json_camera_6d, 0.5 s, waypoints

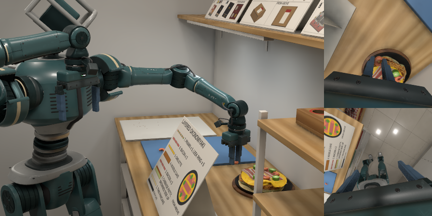R -232 10 1190, 0 97 26, -63 20 -75, 110. L 283 205 1643, -1 96 26, 81 -15 56, 21. Base. Camera 711, 0 -97 -25
{"right": {"position": [-0.232, 0.010, 1.190], "rotation": [0.780, 0.161, -0.604, -0.625, 0.199, -0.754], "gripper": 0.110}, "left": {"position": [0.283, 0.205, 1.643], "rotation": [-0.581, -0.218, 0.784, 0.814, -0.148, 0.562], "gripper": 0.021}, "base": [0.000, 0.000, 0.000]}

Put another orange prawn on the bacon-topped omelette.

{"right": {"position": [-0.232, 0.010, 1.190], "rotation": [0.781, 0.161, -0.604, -0.625, 0.200, -0.755], "gripper": 0.110}, "left": {"position": [0.323, 0.243, 1.582], "rotation": [-0.580, -0.214, 0.786, 0.815, -0.153, 0.559], "gripper": 0.017}, "base": [0.000, 0.000, 0.000]}
